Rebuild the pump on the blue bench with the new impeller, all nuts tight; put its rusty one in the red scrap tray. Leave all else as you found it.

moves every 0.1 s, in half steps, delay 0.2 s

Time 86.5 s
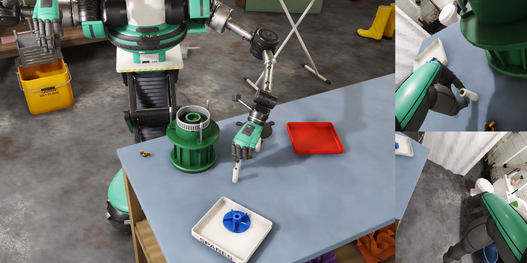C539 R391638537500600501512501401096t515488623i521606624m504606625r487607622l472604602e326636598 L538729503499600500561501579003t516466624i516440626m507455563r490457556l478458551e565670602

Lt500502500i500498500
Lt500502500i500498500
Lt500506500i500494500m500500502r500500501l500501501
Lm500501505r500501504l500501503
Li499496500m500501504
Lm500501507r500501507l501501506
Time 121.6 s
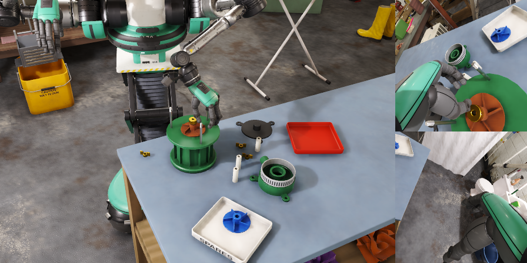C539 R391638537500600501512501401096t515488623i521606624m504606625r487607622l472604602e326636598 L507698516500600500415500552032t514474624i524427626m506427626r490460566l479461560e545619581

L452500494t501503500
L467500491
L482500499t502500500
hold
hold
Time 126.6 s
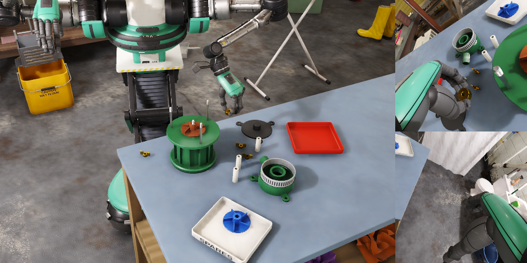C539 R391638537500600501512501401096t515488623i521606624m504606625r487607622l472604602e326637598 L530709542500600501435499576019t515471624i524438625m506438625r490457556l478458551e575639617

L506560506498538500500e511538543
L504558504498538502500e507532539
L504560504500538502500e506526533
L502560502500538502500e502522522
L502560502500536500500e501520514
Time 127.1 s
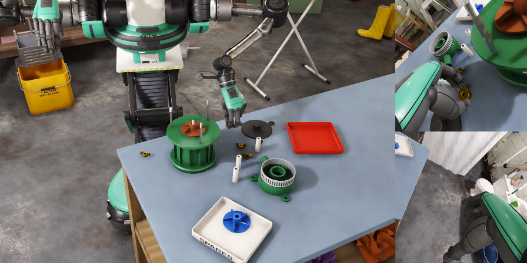C539 R391638537500600501512501401096t515488623i521606624m504606625r487607622l472604602e326636598 L531724543500600501465499594019t514471624i524438625m506438625r490457556l478458551e577648626

L500558500498532500500
L500548500498522500500
L500534502
L500518500500502502500
hold
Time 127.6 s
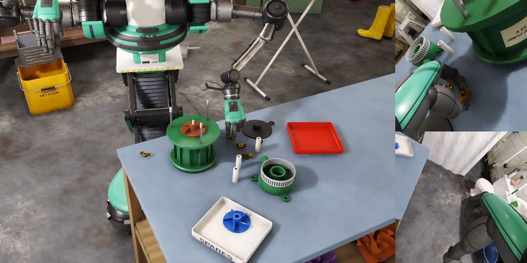C539 R391638537500600501512501401096t515488623i521606624m504606625r487607622l472604602e326637598 L531737543500600500487500599019t514471624i524438625m506438625r490457556l478458551e577651627

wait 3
L500500502t501490497i499506498m500504498
Lt500497499i500502499m500501499
Lt500501500i500499500m500499500
Lt500501500i500498500m500499500
Lt500501500i500498500m500498500
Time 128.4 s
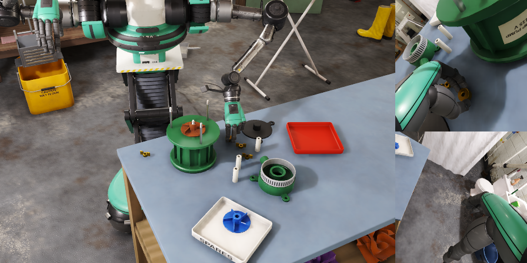C539 R391638537500600501512501401096t515488623i521606624m504606625r487607622l472604602e326637598 L531738543500600500487500599020t514472624i524437625m506437625r490457556l478458551e577651626

Lt500502500i500498500m500498500
Lt500505500i500493500m500494500r500501501l500501501
Lt501506500i500492500m500493500r500501502
Lt501504500i499494500r500502506l501502505
Lr500501504l501501504
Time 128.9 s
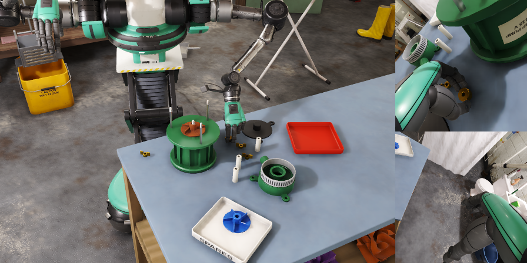C539 R391638537500600501512501401096t515488623i521606624m504606625r487607622l472604602e326637598 L531738543500600500487500599030t514476624i524431625m506432625r490457556l478459551e577651626

L500496500r500503504
L498478500r500501505l500500502
L498454498
L492424493500496500500r500499503l500500502
L487402489500492500500l500500502
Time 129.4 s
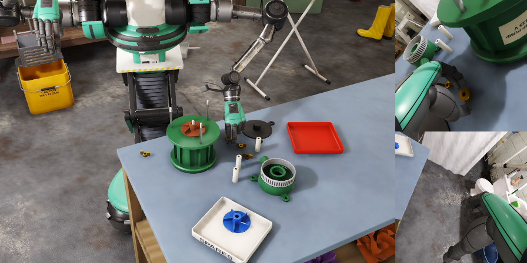C539 R391638537500600501512501401096t515488623i521606624m504606625r487607622l472604602e326637598 L531735543500600500487500599036t515479624i523427625m506428625r490460564l478461556e577651628

L481388486500490498500
L479384484500490498500l500500502
L475384482500490500500
L473384480500490500500l501500501
L466386475500490500500e492460449
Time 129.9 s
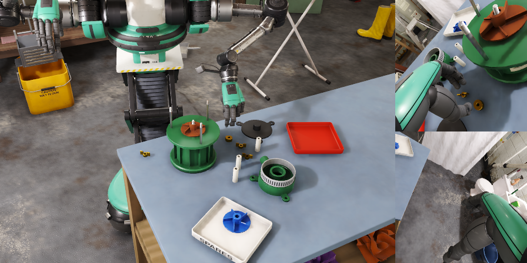C539 R391638537500600501512501401096t515488623i521606624m504606625r487607622l472604602e326637598 L527710540500600500480500598036t515479624i523427625m506428625r490460566l478461559e577647628

L458394469502490500500e483452432
L443412457500490500500e472444416
L430438448500490500500
L418474440500490498500
L415508435500490500500
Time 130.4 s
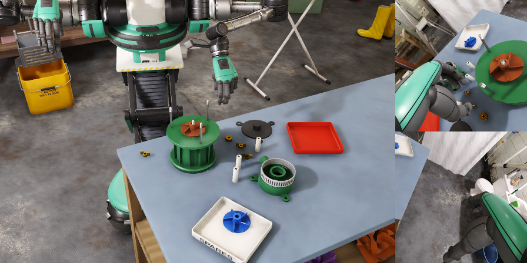C539 R391638538500600501512501401096t515488623i521606624m504606625r487607622l472604602e326637598 L516684532500600500471500596036t515479624i523427625m506428625r490460566l479461560e572635611

L422544442500490500500
L439562455498490500500
L466566475498492500500e464512451
L485554489
L498532498500498502500
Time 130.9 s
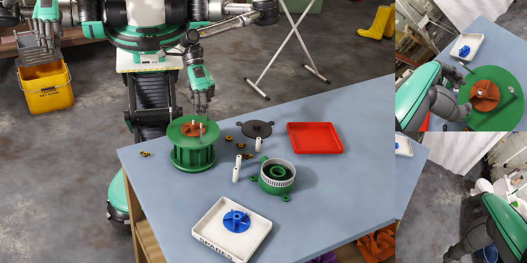C539 R391638537500600501512501401096t515488623i521606624m504606625r487607622l472604602e326636598 L498691519501600500463500593036t515479624i523427625m506428625r490460566l479461560e559634588

hold
hold
hold
L500512500498504500500
L500526500498508500500
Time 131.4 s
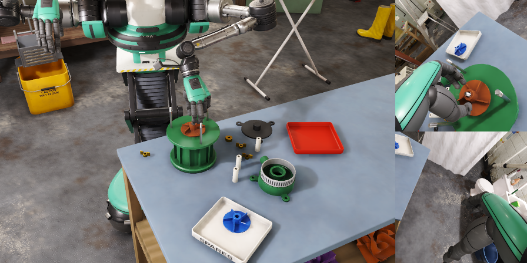C539 R391638537500600501512501401096t515488623i521606624m504606625r487607622l472604602e326636598 L497696518500600500461500592036t515479624i523427625m506428625r490460566l479461560e558635588

L502532500500508500500
L502524498
L502514500500502500500
hold
hold
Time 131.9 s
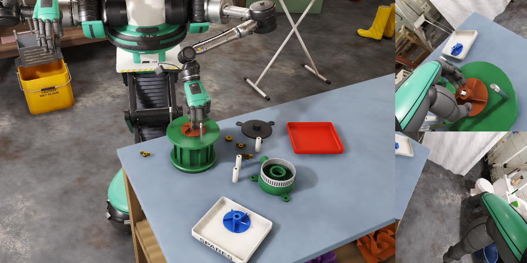C539 R391638537500600501512501401096t515488623i521606624m504606625r487607622l472604602e326636598 L497702518500600500466500594036t515479624i523427625m506428625r490460566l479461560e559637588

L500500500
hold
Lt500495500i500506500m501505500
Lt500490500i500511500m501510500
Lt500489500i500511500m500510500
Lt500495500i500506499m500505500
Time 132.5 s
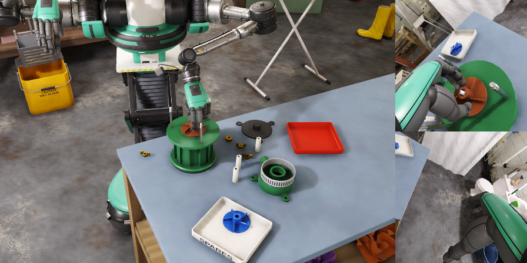C539 R391638537500600501512501401096t515488623i521606624m504606625r487607622l472604602e326636598 L497703518500600500466500594027t515475624i524433626m507433625r490460566l479461560e559638588

Lt500501501i500500499m500499500
Lt501491498i499507498m500505498r500500499l500500499
Lt502479493i498512497m499511496r500500497l500500497
Lt503471488i498517494m499515493
L500490502r500500497l501500497
L500476500t503472488i497518493m499516493r500500497
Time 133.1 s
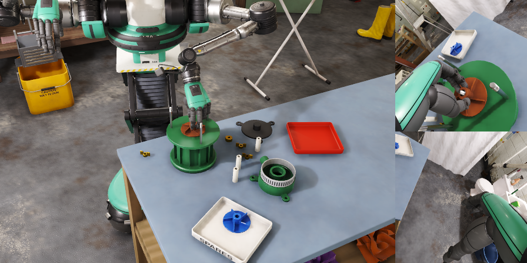C539 R391638537500600501512501401096t515488623i521606624m504606625r487607622l472604602e326636598 L497703518500600500466500594016t515469624i524437625m506437625r490460563l479460557e559638588

L498460500i496518494l500500498
L498448500r500500497l500500498
L498446502t503473489i497517494m500514494l500500498
L500442502t503476490i498516494m500512494r500499497l500499498e500478504
L506438502t502479492i498514495m500511495l500499498e501470512
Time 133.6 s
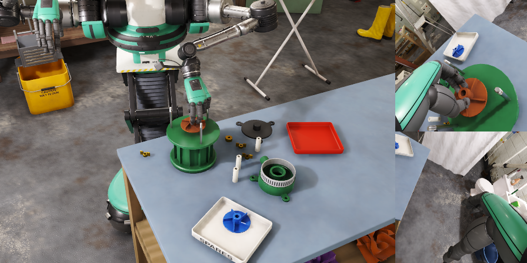C539 R391638537500600501512501401096t515488623i521606624m504606625r487607622l472604602e326636598 L497695517500600500466500594016t515469624i524437626m506438625r491460559l479460554e559635589

L516436505t502482494i498513496m500510496r499499498l500499498
L529446510t502482494i497512496m500509496r499499499
L541446509500498500500r499499499l500499499
L559462515t502483494i498511496m499508496r500499499
L577482520t502480494i498512496m499509497r500499499
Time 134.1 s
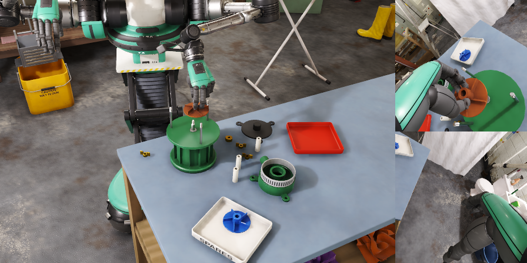C539 R391638537500600501512501401096t515488623i521606624m504606625r487607622l472604602e326637598 L502680519500600499466501594016t515470624i524438626m507439625r490458557l478459551e563630594

L592504525t502476492i498514495m499510496r500499499
L604518526500498498500t503472489i497516494m500513494e544528582
L608528528m500512494e538528585
L608532528t503474490i497515494
L606538528502498500500t503475491m499511495
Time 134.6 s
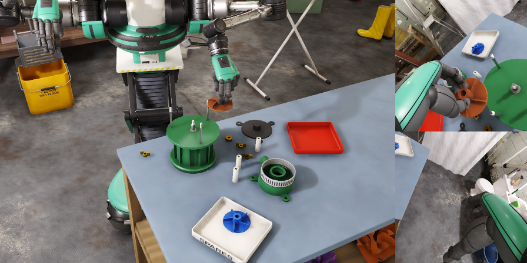C539 R391638537500600501512501401096t515488623i521606624m504606625r487607622l472604602e326636598 L526681524500600499464501593016t515470624i524439626m507439625r490457556l478458551e573636613

L604540526t503476492i497514495m499510496
L604540526t503478492m499509496
L604542526t502479493i498513496
L604542526500498500500t502480494i498512496m500508497
L602544526
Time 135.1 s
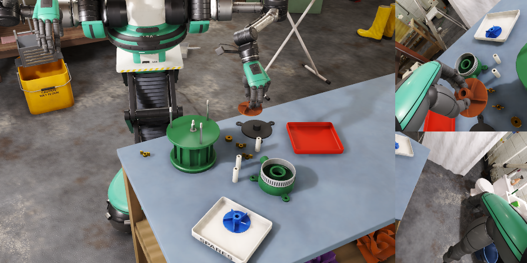C539 R391638537500600501512501401096t515488623i521606624m504606625r487607622l472604602e326636598 L552692531500600500464500593016t515470624i523438626m506439625r490457556l478458551e578645632

L602544528t502481494m500507497
L602546528t502483494
L602546526500498498500t502484495i499511496m499506497
L602546526
L600546526498498500500t502479493i498513496m500508497e494510522
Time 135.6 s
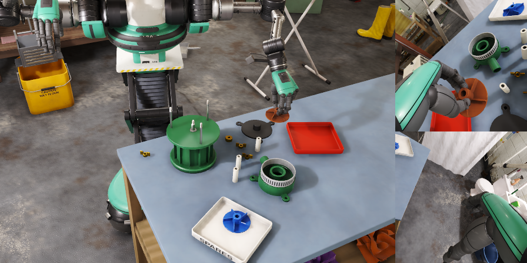C539 R391638537500600501512501401096t515488623i521606624m504606625r487607622l472604602e326636598 L578703538500600500463500593016t515470624i524439626m506439625r490457556l478458551e577649645

L600548526498498500500t503476491i497514495m500510496e495512514
L598550524t503475491
L592550523
L575548520500498500500t502477492
L551540512t502478492m500509496
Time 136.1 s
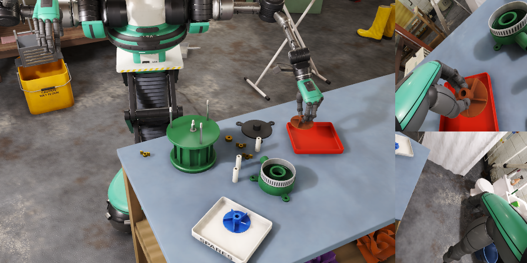C539 R391638537500600501512501401096t515488623i521606624m504606625r487607622l472604602e326636598 L603716544500600500462500592016t515470624i523438626m506439625r490457556l478458551e577651647

L528526506t502479493i498513495m500508497
L512512505t502480493
L502500502500500498500t502481494m499507497
hold
hold
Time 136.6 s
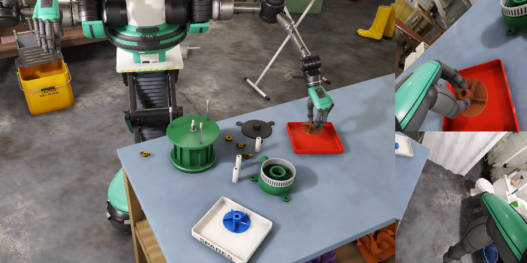C539 R391638537500600501512501401096t515488623i521606624m504606625r487607622l472604602e326636598 L611722546500600500461500592016t515470624i523439626m506439625r490457556l478458551e577651646

Lt502480494
Lt502479493m500508497
hold
L498498498
hold
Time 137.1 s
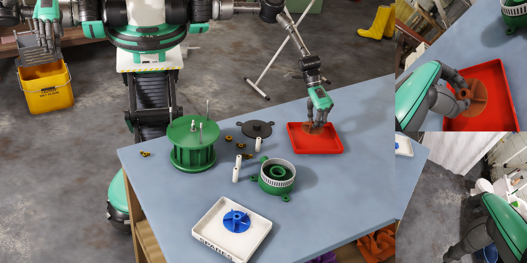C539 R391638537500600501512501401096t515488623i521606624m504606625r487607622l472604602e326636598 L611722546501600500461500592016t515470624i523439625m506439625r490457556l478458551e577651646

hold
hold
L500516500500500502500t502480494m500507497
L500534502
L500548502
L500548500
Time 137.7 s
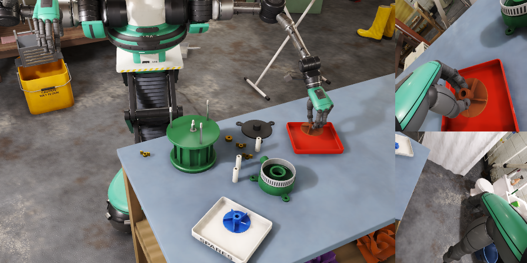C539 R391638537500600501512501401096t515488623i521606624m504606625r487607622l472604602e326636598 L610726546500600500461500592016t515470624i523439625m506439625r490457556l478458551e577650644

L500536500t502481494i498512496
L500522500t502482494m500506497
L500508502
hold
Lt502481493m499507497
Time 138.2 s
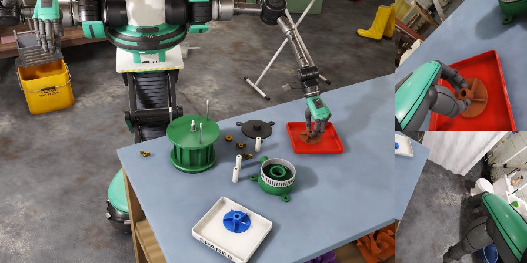C539 R391638537500600501512501401096t515488623i521606624m504606625r487607622l472604602e326636598 L611734546500600500461500592016t515470624i523439626m507439625r490457556l478458551e577651641

Lt502478493i498514495m499508497
Lt502477492m499509496
L500500500t501488497i499507498m500504498
Lt500501500i499500500m501500500
Li500499500m501499500
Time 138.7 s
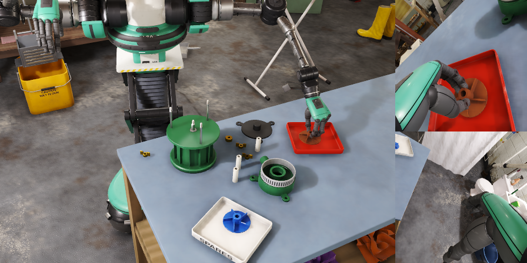C539 R391638537500600501512501401096t515488623i521606624m504606625r487607622l472604602e326636598 L610734546500600500461500592016t514470624i523438626m506439625r490457556l478458551e577651641

Lt500501500i500498500m500498500
Lt500501500i500498500m500498500
Lt500502500i500497500m500497500
Lt501507500i500492500m500492500r500500503l501502502
Lt501506500i500493500r500501504l501503503
Lt501503500r500502507l500501504
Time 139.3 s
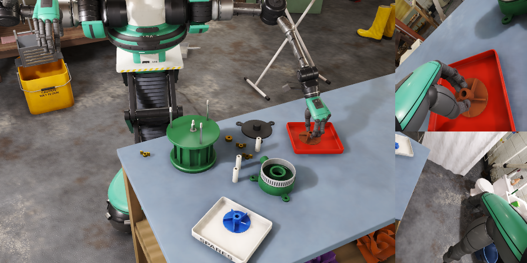C539 R391638537500600501512501401096t515488623i521606624m504606625r487607622l472604602e326636598 L610734546500600500461500592024t514474624i523434626m506435625r490457556l478458551e577651641

Ll500501503
Lr500500504
Lr500500502l500500502
L500490500r500500502l501500502
L500472498
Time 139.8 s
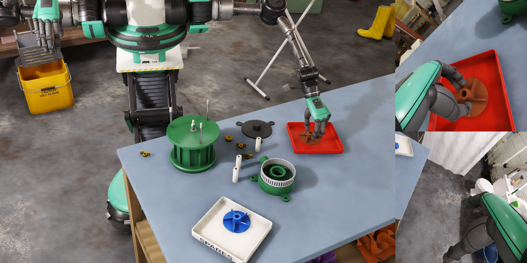C539 R391638537500600501512501401096t515488623i521606624m504606625r487607622l472604602e326636598 L610734546500600500461500592034t515478624i523428626m506429625r490459563l478461556e577651641

L493456491500502500500r500500502l500500502
L478452478500504500500l500500502
L459450461500506500500
L442444441500508500500
L431440430500508500500
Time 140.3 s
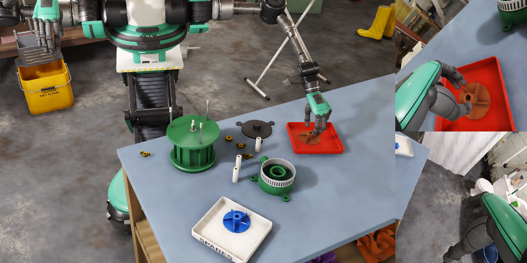C539 R391638537500600501512501401096t515488623i521606624m504606625r487607622l472604602e326636598 L608726543500600500463500593034t515478624i523428626m506429625r490459566l478461559e577650642

L427442426500508500500
L425444426500508500500
L423444426500508500500e501480440
L423444426500510500500e497472436
L426444424500510500500e489472429
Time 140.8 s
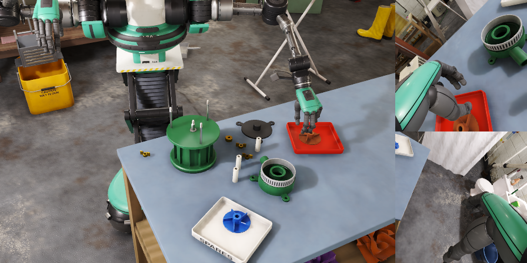C539 R391638537500600501512501401096t515488623i521606624m504606625r487607622l472604602e326636598 L590711526500600500469500595034t515478624i523428626m506429625r490459566l479461559e578647630

L425446426500508500500
L424446424500508500500
L425446426500508500500
L425446426500508502500
L425446426500508500500e468472425
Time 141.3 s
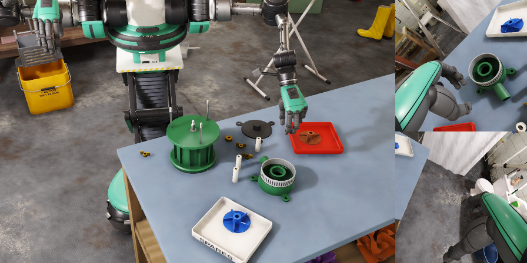C539 R391638537500600501512501401096t515488623i521606624m504606625r487607622l472604602e326636598 L571698507500600500476500597034t515478624i523428626m506429625r490459566l479461559e574640612

L424446424500510500500e460472425
L424446424498510500500e454472426
L425446426498508500500e448474426
L425444426498508500500e440474425
L425444426500508500500
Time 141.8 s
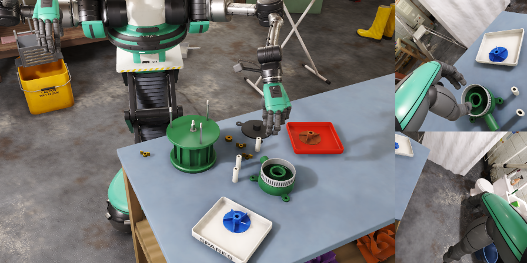C539 R391638537500600501512501401096t515488623i521606624m504606625r487607622l472604602e326636598 L552684488500600500484500599034t515478624i523428626m506429625r490459566l479461559e563633593

L425446426500508500500
L429450428498508500500
L439458439498508500500
L455468454
L474478472
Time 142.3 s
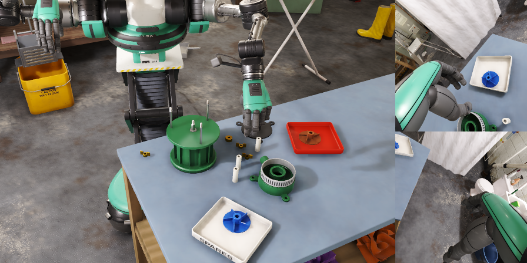C539 R391638537500600501512501401096t515488623i521606624m504606625r487607622l472604602e326636599 L534671469499600500491500600034t515478624i523428626m506429625r490459566l479461559e543630576

L489490489
L498496498
hold
hold
L500500500500502500500
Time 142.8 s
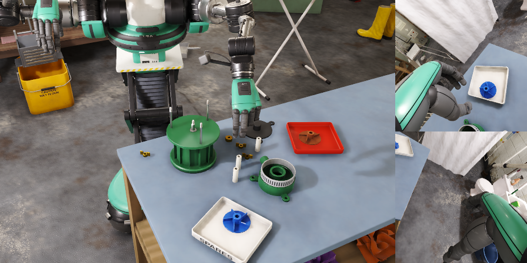C539 R391638537500600501512501401096t515488623i521606624m504606625r487607622l472604602e326636599 L529667465499600500492500600034t515478624i523428626m506429625r490459566l479461559e537630572

hold
R500502500 L500504500
R500510500e501516492 L500512500e506520498
R500522498e503532486 L500524500e512542495
R500536498e503546482 L502538500e517560491
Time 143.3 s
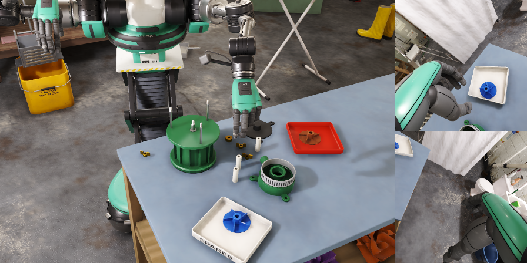C539 R391638537500600501512501401096t515488623i521606624m504606625r487607622l472604602e326637598 L529668464499600500493500600034t515478624i523428626m506429625r490459566l479461559e537631572

R500544496e501550486 L500546498e519564491
R500550498502500500500e499548492 L500550498e519564491
R500544500e501544492 L500548500502500500500e515560491
R500544500e501548488 L500546500e515564491
R500544500e501554484 L500546500e517566491
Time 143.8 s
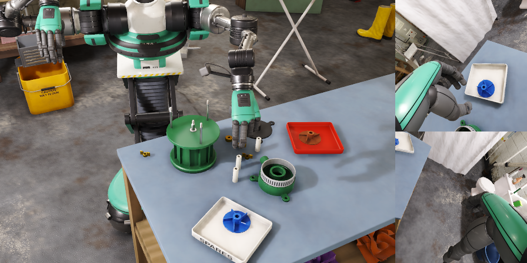C539 R391649537500600502512502401096t515488623i521606624m504606625r487607622l472604602e326649596 L529679464500600500493500600034t515478624i523428626m506429625r490459566l479461559e541647570

R500546498e501554484 L500548498e519566491
R500544500e501554484 L500544500e517564491
R500542500e501550486 L500542500e515562491
R500540500e501546486 L500538502e515558491
R500538500500500502500e501546486 L500538500e513558491
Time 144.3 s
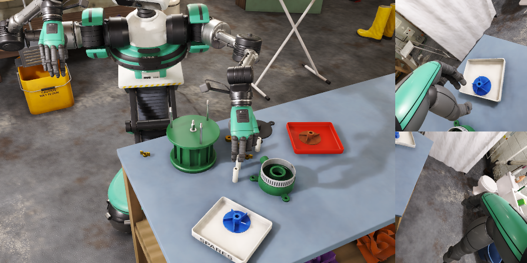C539 R391660536501600502513502401096t515488623i521606624m504606625r487607622l472604602e326663592 L529691464499600501493499600034t515478624i523428626m506429625r490459566l479461559e545664568

R500540500e501548484 L500540500e513558491
R500540500e501546486 L500540500e513558491
R500540500e501546486 L500540500e513558491
R500538502e503548484 L500538500e511560489
R500538500e503550482 L500538500e511562489
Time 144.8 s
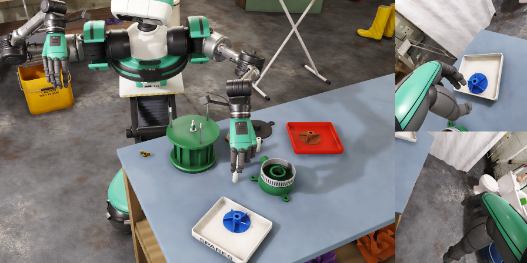C539 R391671536500600502513502401096t515488623i521606624m504606625r487607622l472604602e326674589 L529701464499600501493499600034t515478624i523428626m506429625r490459566l479461559e549678566

R500540500e501550482 L500540500e511562489
R500538502e504548480 L500538502e511560489
R500536502e504548480 L500534502e509558487
R500536502e504548478 L500534502e509560487
R500538502e504552476 L500536500e509566485
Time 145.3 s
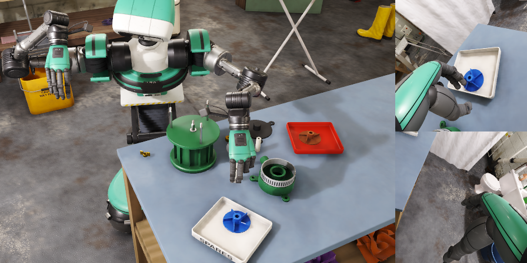C539 R391681536500600502513502401096t515488623i521606624m504606625r487607622l472604602e327687585 L529711464500600501493499600034t515478624i523428626m506429625r490459566l479461559e552694563

R500538502e507558466 L500536502e507572483
R500534502500500500500e509560457 L500530502500500500500e506572480
R500524504e511550457 L500518502e504562480
R500512506498500500500e506528474 L500506504498500500500e497544484
R500502506e503508492 L498494504e495522492
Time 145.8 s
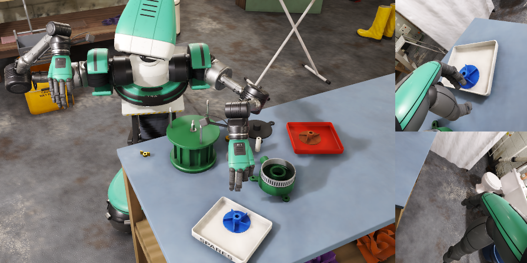C539 R391690536500600501513501401096t515488623i521606624m504606625r487607622l472604602e328701577 L529720464500600501493499600034t515478624i523428626m506429625r490459566l479461559e553711559

Re498496506
hold
R500502498
hold
L502504498m500499500
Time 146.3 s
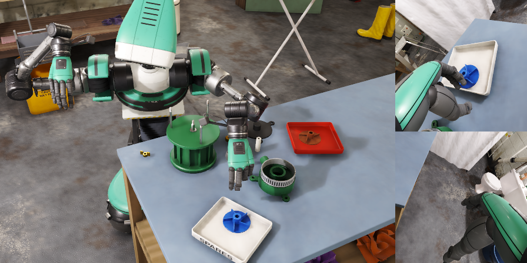C539 R391690538500600500513500401096t515488623i521606624m504606625r487607622l472604602e329702576 L529719465500600500493500600034t515478624i523428626m506429625r490459566l479461559e553713558

L503506488500498500500
L504510474
L504520452500496500500
L507528436500494500500
L508530428500492498500
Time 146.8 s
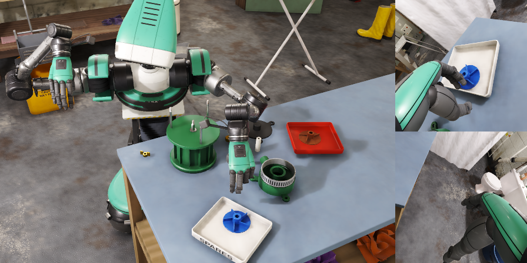C539 R391690537500600501513501401096t515488623i521606624m504606625r487607622l472604602e329702576 L529721461499600500492500600035t515478624i523428626m506428625r490459566l479461559e550713555

L509528431500492500500
L506522442498494500500
L505520458498496498500
L504512478
hold
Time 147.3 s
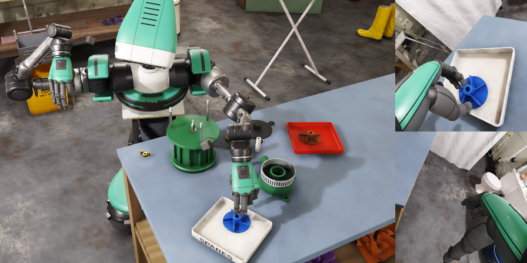C539 R391690537500600501513501401096t515488623i521606624m504606625r487607622l472604602e329702576 L531727445499600501487499599035t515478624i523428626m506428625r490459566l479461559e536707547

hold
L500500500
hold
hold
L500512500
